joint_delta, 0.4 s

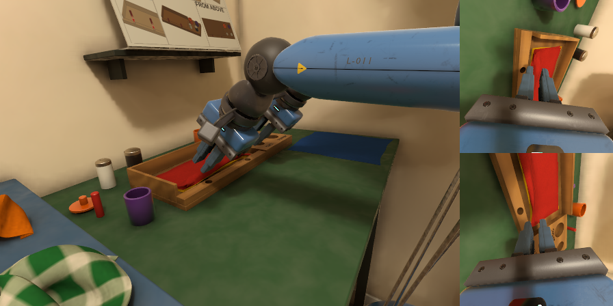R joints -42 0 94 -30 -64 138, 492 23 82, 67 0 -74, 74 0 67, 15. L joints -1 -15 108 -1 -52 -89, 491 213 80, 66 0 -75, 75 0 66, 15. Torso joints 741. Base. Camera 170 531 249, 59 -74 -33, -79 -61 -6

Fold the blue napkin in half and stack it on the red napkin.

R549467580577432410508 L416509536449394592508
